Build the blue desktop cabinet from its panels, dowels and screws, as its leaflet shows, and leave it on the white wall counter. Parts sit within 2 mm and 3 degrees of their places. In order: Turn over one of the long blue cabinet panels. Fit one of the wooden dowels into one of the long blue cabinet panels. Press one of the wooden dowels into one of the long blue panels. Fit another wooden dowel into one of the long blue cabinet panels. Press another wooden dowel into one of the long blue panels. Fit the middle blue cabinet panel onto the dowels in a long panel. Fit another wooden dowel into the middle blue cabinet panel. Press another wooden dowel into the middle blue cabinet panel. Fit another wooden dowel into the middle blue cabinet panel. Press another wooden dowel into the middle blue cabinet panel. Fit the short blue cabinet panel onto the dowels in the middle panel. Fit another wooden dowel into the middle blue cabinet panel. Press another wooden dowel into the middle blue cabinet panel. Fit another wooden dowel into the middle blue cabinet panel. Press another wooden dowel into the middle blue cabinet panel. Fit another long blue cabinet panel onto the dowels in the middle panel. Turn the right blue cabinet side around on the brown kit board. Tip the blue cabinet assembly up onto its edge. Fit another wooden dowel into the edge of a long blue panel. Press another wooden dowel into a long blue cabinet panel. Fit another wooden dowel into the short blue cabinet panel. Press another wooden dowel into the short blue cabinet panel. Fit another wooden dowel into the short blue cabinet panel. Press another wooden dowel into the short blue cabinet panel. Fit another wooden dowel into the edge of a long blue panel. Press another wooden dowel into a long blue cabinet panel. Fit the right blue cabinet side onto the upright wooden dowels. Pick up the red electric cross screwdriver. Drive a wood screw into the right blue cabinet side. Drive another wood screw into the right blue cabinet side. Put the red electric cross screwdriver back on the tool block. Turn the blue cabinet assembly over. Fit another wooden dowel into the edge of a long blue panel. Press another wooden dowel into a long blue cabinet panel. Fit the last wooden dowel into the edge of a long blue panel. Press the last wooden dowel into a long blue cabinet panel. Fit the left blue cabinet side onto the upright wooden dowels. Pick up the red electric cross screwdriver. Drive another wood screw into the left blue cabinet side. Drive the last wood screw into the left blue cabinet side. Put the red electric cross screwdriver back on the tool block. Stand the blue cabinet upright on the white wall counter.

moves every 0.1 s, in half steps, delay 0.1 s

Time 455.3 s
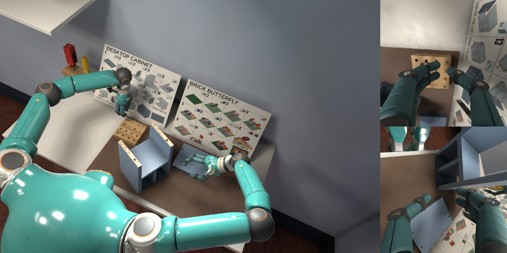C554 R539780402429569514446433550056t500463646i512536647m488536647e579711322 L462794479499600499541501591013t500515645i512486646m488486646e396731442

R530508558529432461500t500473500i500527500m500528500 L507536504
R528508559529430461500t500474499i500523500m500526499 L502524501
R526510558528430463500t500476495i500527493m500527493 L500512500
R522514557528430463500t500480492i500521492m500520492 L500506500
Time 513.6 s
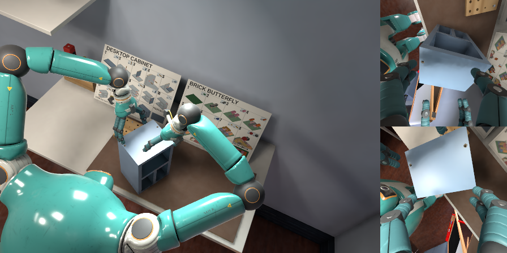C554 R506737400465594504585530544108t500437647i512563646m488561648e573705343 L474743419522595480558504581109t500564646i512439648m488437647e396663414

R563516499427558532500t500499499 L403530543505472512500e413526517
R553520498425558527500t500508500i500493500m500495499 L400530540504472514500t500491500i500506500m500507500e418530514
R541528502420556521500t500513500i500488500m500489499 L400530540504474514500t500486500i500511500m500512500e420532509
R532538506416552516500i500488500m500489500 L401532543504474514500i500511500m500512500e423536505
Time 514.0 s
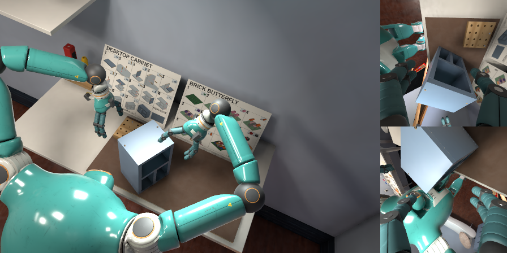C554 R518739399441577476580556479103t500440646i512560646m488560647e574709342 L453748427517598487540505591103t500560646i512440647m488440647e376668417

R530544505414550513500t500507500i500488500m500488500 L400532544504472514500i500511500m500512500e422542503
R530540503417550512500t500504500i500488500m500487500 L401528543505472512500t500497500i500511500m500512500e425538493
R529540501416550514500t500503500i500488500m500488500 L400530540505474512500t500497500i500511500m500512500e427544492
R528542498414550513500t500506500i500488500m500488500 L400530538506474514500t500495500i500511500m500505500e431548491
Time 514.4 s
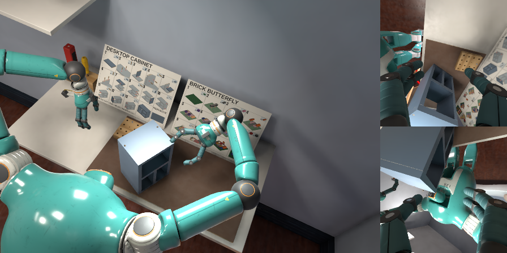C554 R525746400421549462556531423078t500450646i512545646m488545647e573716346 L431754437511599493520504598079t500551646i512454647m488455647e358676417

R523542499412546513500t500508500i500488500m500488500 L400528540506472514500t500492500i500505500m500505500e437546487
R516544495412542513500t500509500i500488500m500488500 L407526538505474512500t500491500i500505500m500504500
R505550489410536514500t500509500i500488500m500488500 L423524533503478509500t500500499i500502500m500501500
R500550487407530515500t500511500i500494500m500495500 L442520524501484509500t500490499i500512499m500512499
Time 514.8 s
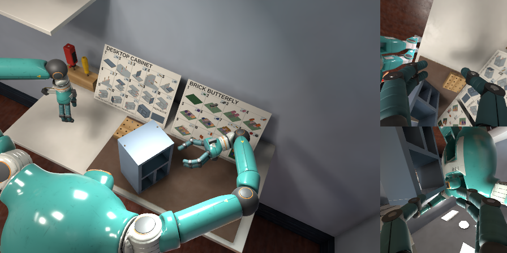C554 R528755399405513472523468408053t500460646i512529647m488529647e575727344 L408759446503600499499501600064t500542646i512462647m488462647e341687412

R500550487405528517500t500512500i500495500m500495500 L459514517502488507500t500496500i500501500m500501500
R500550485405530517500t500512500i500496500m500496500e512524468 L474510511t500486499i500508499m500509499e485518495
R499550483407530515500t500502499e512512460 L488506505501498503500t500500501i500496500m500496500
R495548482407528515500t500512496i500488497m500488497e512508454 Lt500502500i500496500
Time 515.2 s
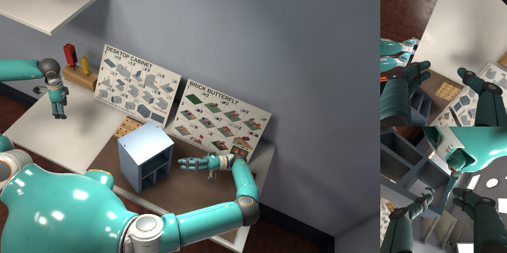C554 R528763397401489490514421441036t500472646i512524647m488524647e577732339 L402761448500600500493500600049t500534645i512468646m488468646e338690411

R493546481407528517500t500502500i500499500m500499500e512502449 L500500500500500500500
R487548481407528522500t500512497i500493498m500493498e511500451
R474546477410526528500t500499501i500505501m500505501e510500455
R462546474410524535500t500499501i500504501m500504501
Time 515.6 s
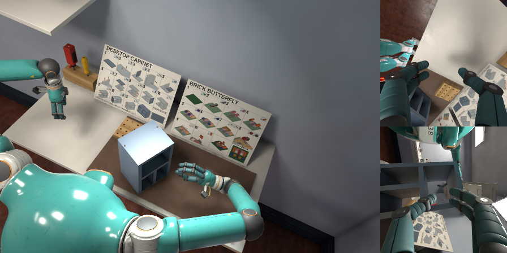C554 R526773394405479523522403502022t500479644i512518645m488518645e579732329 L402761448500600500493500600058t500538645i512463647m488463646e338690411

R458546474409522537500t500496502
R458544474412522535500
R458544474412522535500
R463542476415522537500e501492469
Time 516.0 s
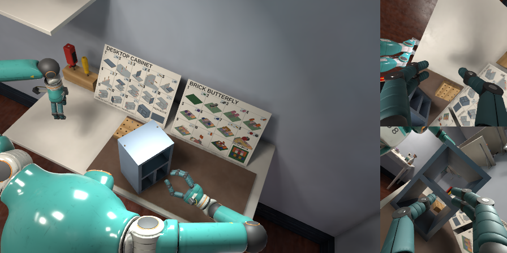C554 R517783389418480553551434555029t500476645i512523646m488523646e581733319 L402761448500600500493500600058t500538645i512463647m488463646e338691411

R476542484424522535500e500496479
R486540490436522532500e500498487
R494534494451518524500
R498524499467512517500
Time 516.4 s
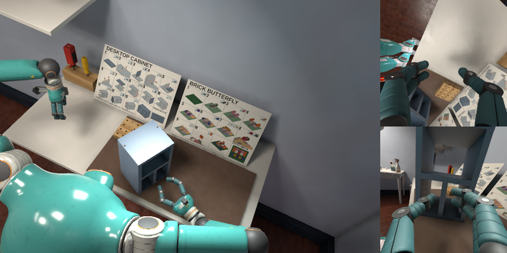C554 R513792386432495573573485567030t500476645i512523646m488523646e581732314 L402761448500600500493500600058t500538645i512463647m488463646e338690411

R500516500480506511500
R500508500489504507500
R500504500495502503500
hold
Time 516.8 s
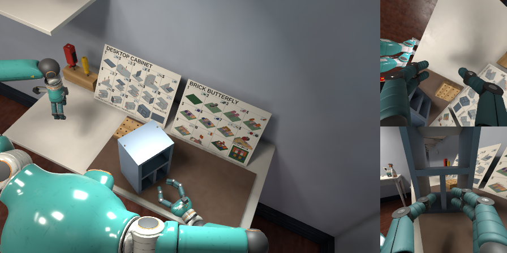C554 R513795386436500577577500564030t500476645i512523646m488523646e581732313 L402761448500600500493500600058t500538645i512463647m488463646e338690411

hold
hold
hold
L500502500
hold
L500502500
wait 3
Le498514506
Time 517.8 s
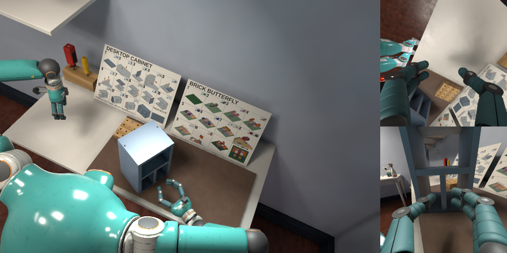C554 R513795386435500576576500565030t500476645i512523646m488523646e581732313 L402762448500600500493500600058t500538645i512463647m488463646e338690411

Le494522506
Le494522506
Le494522506
Le494522506
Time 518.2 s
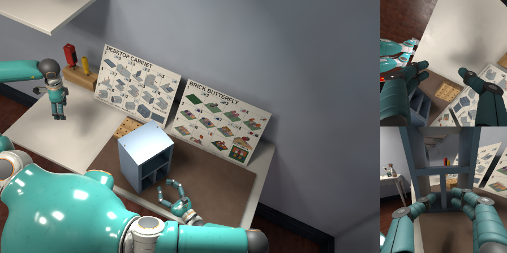C554 R513795386435500576576500565030t500476645i512523646m488523646e581732313 L402762448500600500493500600058t500538645i512463647m488463646e337694412

Le496520507
Le496520507
L497500501500498500500e496518505
Le494518505
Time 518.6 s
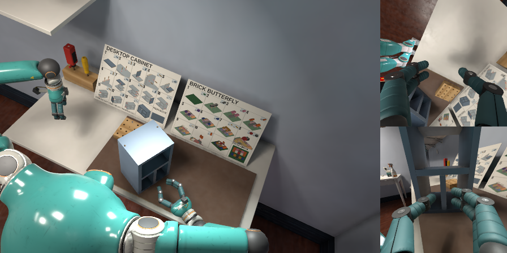C554 R513795386435500576576500565030t500476645i512523646m488523646e581732313 L402762448500600500493500600058t500538645i512463647m488463646e335699413

Le496522507
Le498520508
Le498520508
Le498522508
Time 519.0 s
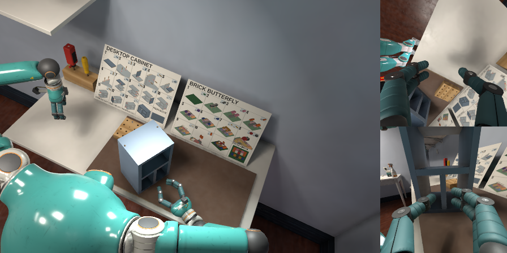C554 R513795386435500576576500565030t500476645i512523646m488523646e581732313 L402762448500600500493500600058t500538645i512463647m488463646e335704414

Le497524510
Re498500499 Le498524508
Le500522506
Le498524506
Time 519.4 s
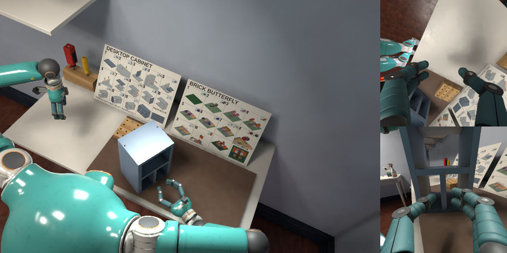C554 R513795386435500576576500565030t500476645i512523646m488523646e581732313 L402762448500600500493500600058t500538645i512463647m488463646e334708416

hold
hold
hold
hold
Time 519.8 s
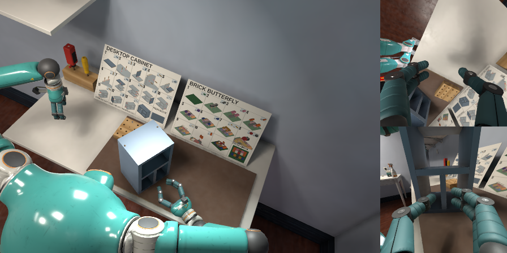C554 R513795386435500576576500565030t500476645i512523646m488523646e581732313 L402762448500600500493500600058t500538645i512463647m488463646e334711416

hold
B500503497
B501507491
B502512482
B504518475
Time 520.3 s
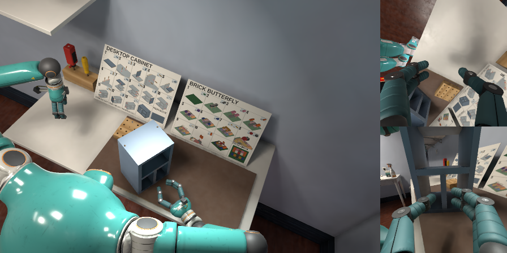C554 R512795385437500578578500563030t500476645i512523646m488523646e579732312 L402762450500600500495500600058t500538645i512463647m488463646e334711418

B505523468
B505527462
B506530457
L498500499 B507533454
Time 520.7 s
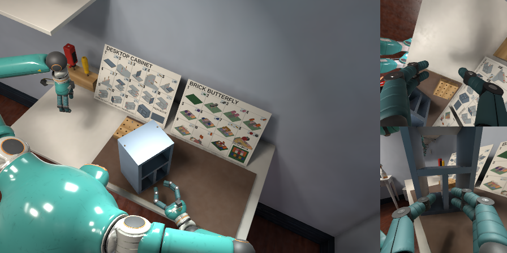C554 R509795384445500584584500555030t500476645i512523646m488523646e570732305 L406762459500600500505500600058t500538645i512463647m488463646e335711434

B507534451
B507535450
B508536449
B508535450
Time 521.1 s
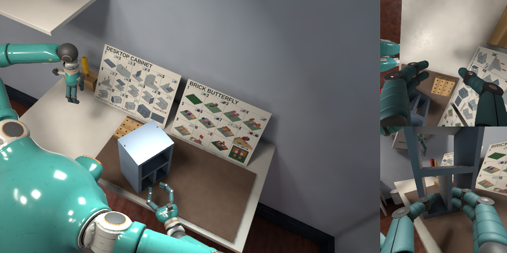C554 R504795383458500591591500542030t500476645i512523646m488523646e553732295 L414762472500600500520500598058t500538645i512463647m488463646e339711457

B507533453
B506530457
B505527462
B504523467
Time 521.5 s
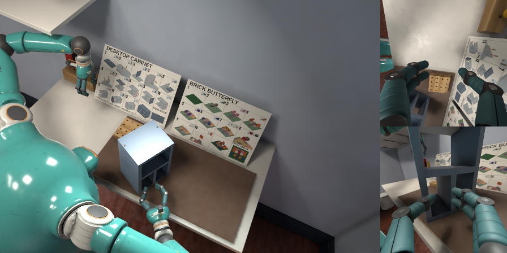C554 R500795382471500596596500529030t500476645i512523646m488523646e535732289 L422762484500600500533500594058t500538645i512463647m488463646e347711479

B504518474
B503513481
B501508489
hold
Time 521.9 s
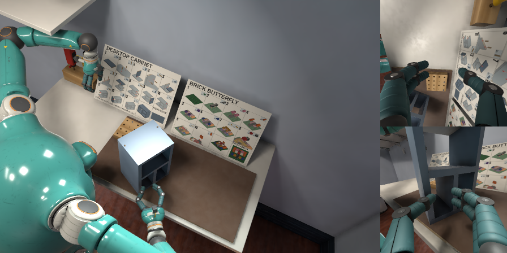C554 R497795382478500598598500522030t500476645i512523646m488523646e524732286 L428762489500600500540500592058t500538645i512463647m488463646e353711491

hold
hold
hold
hold
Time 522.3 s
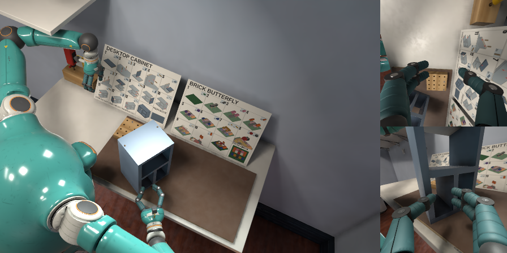C554 R497795382479500598598500521030t500476645i512523646m488523646e523732286 L428762489500600500540500592058t500538645i512463647m488463646e353711492

hold
hold
hold
L483500514
L464500529
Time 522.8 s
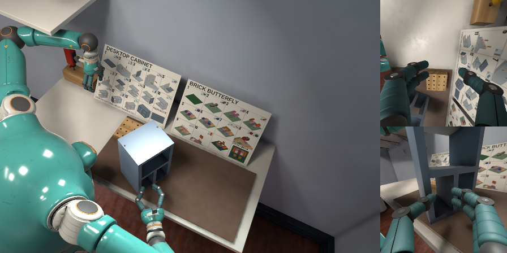C554 R497795382479500598598500521030t500476645i512523646m488523646e523732286 L428762489500600500540500592058t500538645i512463647m488463646e353711492

L445500544
L433500553
L428500557
L429500560
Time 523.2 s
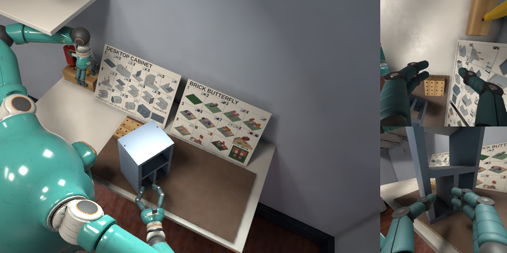C554 R497795382479500598598500521030t500476645i512523646m488523646e523732286 L415762499500600500540500592058t500538645i512463647m488463646e340705485

L434500563
L443500568
L467500578
L494498586
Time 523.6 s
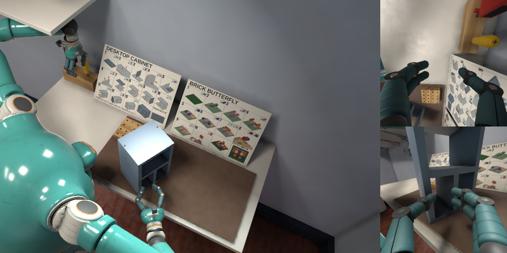C554 R497795382479500598598500521030t500476645i512523646m488523646e523732286 L403762512501600500540500592058t500538645i512463647m488463646e334702480

L510500589
L514500590
L506500588500500500500
L491500583
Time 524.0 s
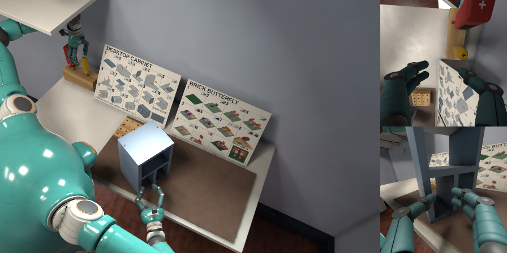C554 R497795382479500598598500521030t500476645i512523646m488523646e523732286 L404762534500600500540500591058t500538645i512463647m488463646e345710489

L465500565
L447500544
L447500528
L461500517
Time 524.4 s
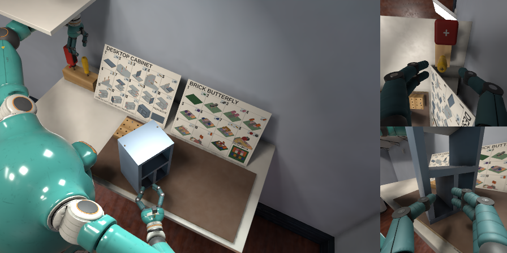C554 R497795382479500598598500521030t500476645i512523646m488523646e523732286 L397762546500600500540500591058t500538645i512463647m488463646e347712490

L474500511
L483500507
L492500504
L497500501
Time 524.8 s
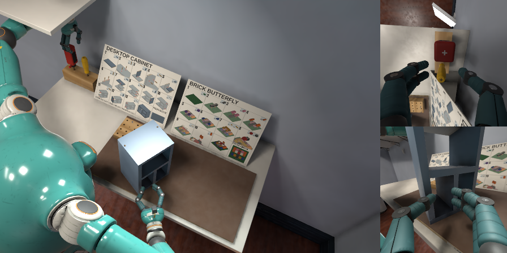C554 R497795382479500598598500521030t500476645i512523646m488523646e523732286 L390762549500600500540500591058t500538645i512463647m488463646e345711489

L498500499
hold
L500500500
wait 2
L487504507
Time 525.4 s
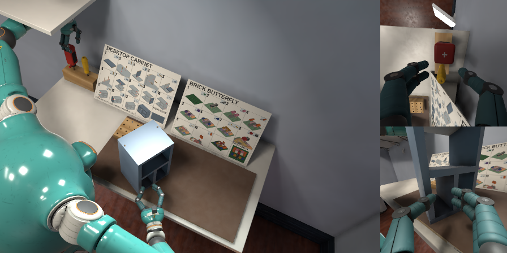C554 R497795382479500598598500521030t500476645i512523646m488523646e523732286 L390762549500600500540500592058t500538645i512463647m488463646e345711489

L476508511
L469520513497500501500
L471534514
L482548509
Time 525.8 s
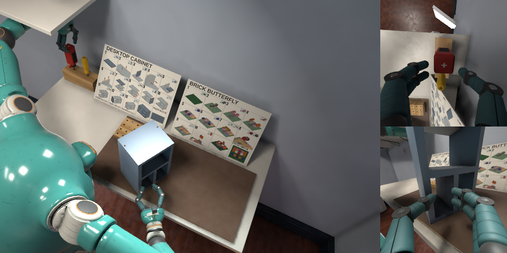C554 R497795382479500598598500521030t500476645i512523646m488523646e523732286 L385765551500600499540501591058t500538645i512463647m488463646e344711489

L494556505
L500560500
L502560501
L500550500e500504500
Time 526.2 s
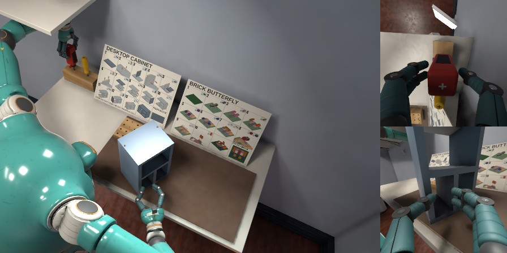C554 R497795382479500598598500521030t500476645i512523646m488523646e523732286 L383777552499600499540501591058t500538645i512463647m488463646e344714489

L500540500
L500526500
L500520500
hold
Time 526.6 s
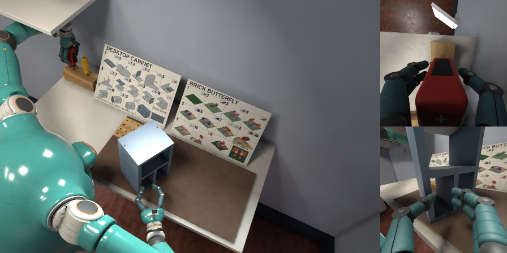C554 R497795382479500598598500521030t500476645i512523646m488523646e523732286 L383785552500600499540501591058t500538645i512463647m488463646e344715490

L500502500
Lt500496500i500504500m500504500
Lt500488500i500512500m500512500
Lt500488500i500512500
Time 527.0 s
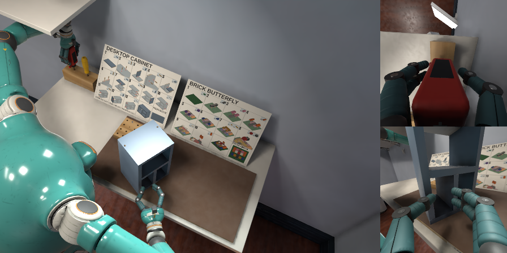C554 R497795382479500598598500521030t500476645i512523646m488523646e523732286 L383786552500600499540501591054t500536645i512465647m488465646e344716490

Lt500488500i500512500m500512500
Lt500498499i500502499m500502499
Lt500485495i500513496m500512497
Lt500472487i500523491m500523492
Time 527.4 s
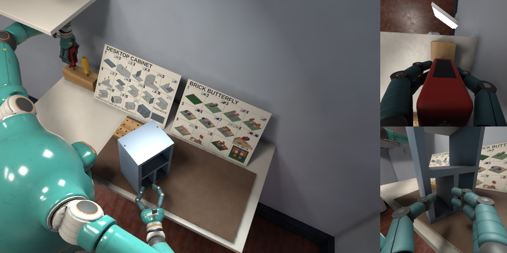C554 R497795382479500598598500521030t500476645i512523646m488523646e523732286 L383786552499600499540501591039t500527646i512471647m488471647e344716490

Lt500466483i500529489m500529489
Li500529489
L500488500t500466483i500531488m500531489
L500474500
L499452502
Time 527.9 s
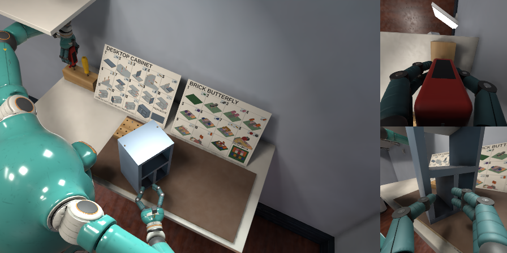C554 R497795382479500598598500521030t500476645i512523646m488523646e523732286 L383786552499600499540501591036t500525644i512472646m488472646e344716490

L502436501
L502430501
L500432500
L500446500
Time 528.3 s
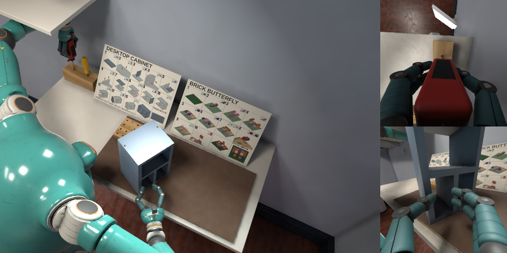C554 R497795382479500598598500521030t500476645i512523646m488523646e523732286 L383774552499600499540501591035t500525644i512473646m488472646e344713489

L497462495
L494480477
L486492456
L480504431502500501500
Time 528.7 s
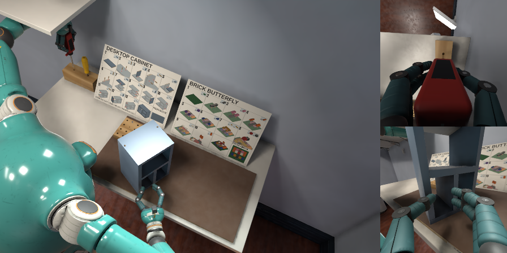C554 R497795382479500598598500521030t500476645i512523646m488523646e523732286 L383765550500600499540501591035t500525644i512473646m488472646e342710488

L477512413
L484526403
L499536403
L525530412
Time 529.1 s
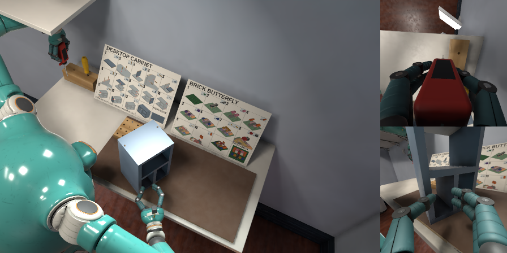C554 R497795382479500598598500521030t500476645i512523646m488523646e523732286 L378770530500600500540500592035t500525644i512473646m488472646e329696474

L549514423
L568498435
L580488443
L584482446
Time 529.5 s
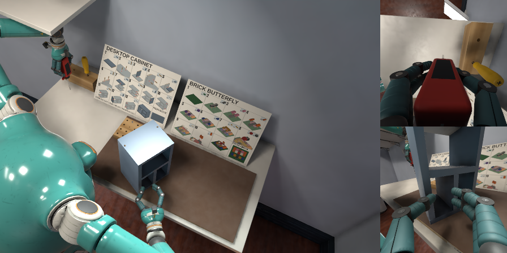C554 R497795382479500598598500521030t500476645i512523646m488523646e523732286 L387772515500600500540500592035t500525644i512473646m488472646e329695473

L583478448500500500500
L583476448
L583478448
L583480448e557540547
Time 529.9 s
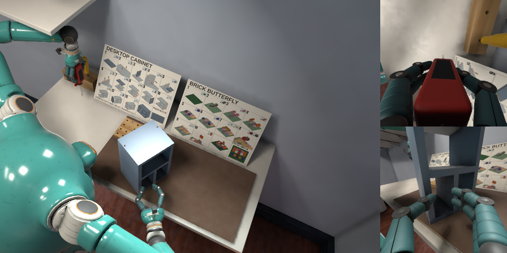C554 R497795382479500598598500521030t500476645i512523646m488523646e523732286 L406768503499600500540500592035t500525644i512473646m488472646e335702481

L581482448
L571488455
L555498465
L539498476
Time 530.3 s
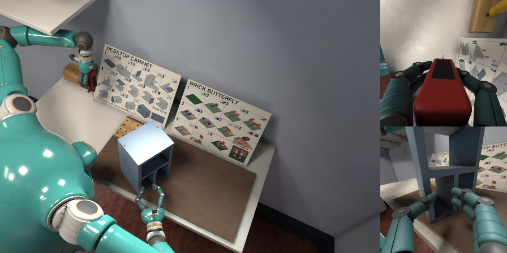C554 R497795382479500598598500521030t500476645i512523646m488523646e523732286 L423765492499600500540501591035t500525644i512473646m488472646e348711491

L526498483501500498500
L513498492
hold
hold
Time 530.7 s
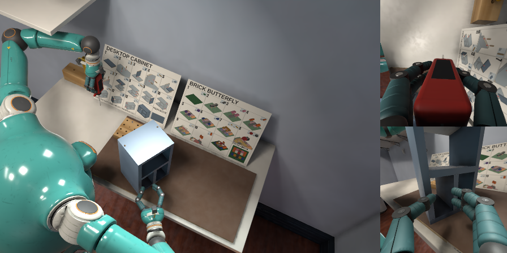C554 R497795382479500598598500521030t500476645i512523646m488523646e523732286 L429765488500600500540500591035t500525644i512473646m488472646e355714493

hold
B500497504
B499492511
B498486519
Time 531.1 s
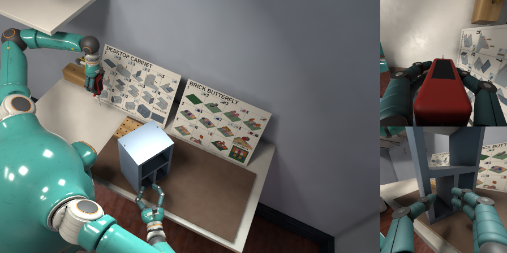C554 R497795382478500598598500522030t500476645i512523646m488523646e524732286 L428765488500600500540500592035t500525644i512473646m488472646e354714493

B497481527
B496476534
B496472539
B496469543
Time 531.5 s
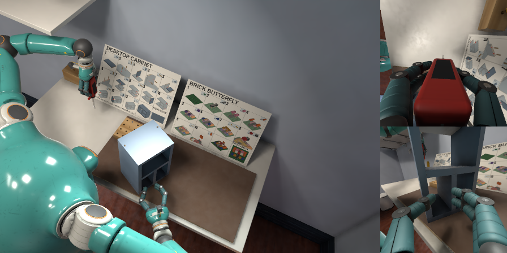C554 R500795382469500595595500531030t500476645i512523646m488523646e533732288 L422765482500600500531500595035t500525644i512473646m488472646e349714482

B496466547
B496465550
B495464551
B495464550
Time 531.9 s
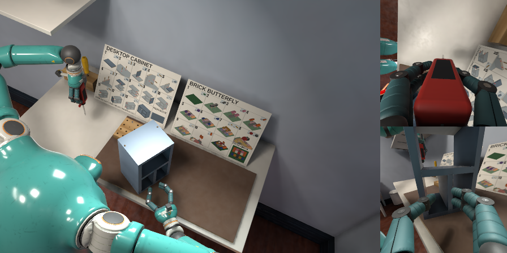C554 R505795383456500590590500544030t500476645i512523646m488523646e551732295 L413765470500600500517500598035t500525644i512473646m488472646e341714460

B496465549
B496468546
B496471542
B497474536
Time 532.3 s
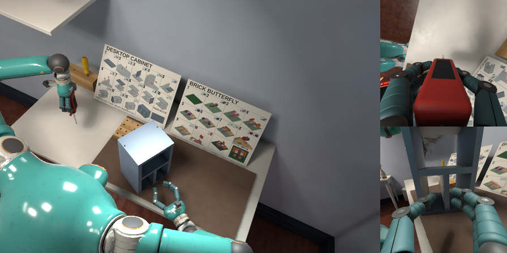C554 R510795384443500582582500557030t500476645i512523646m488523646e568732304 L406765457500600500503500600035t500525644i512473646m488472646e336714436

B497478530
B497483524
B498489516
B499495508
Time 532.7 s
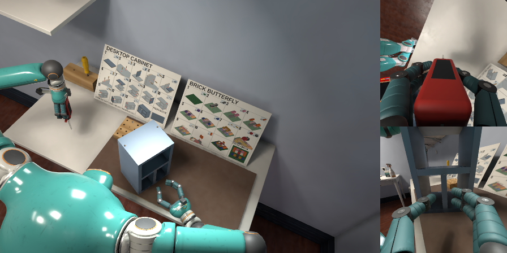C554 R512795385436500577577500564030t500476645i512523646m488523646e578732311 L403765449500600500494500600035t500525644i512473646m488472646e334714421

hold
hold
hold
Lt500467484m500531487
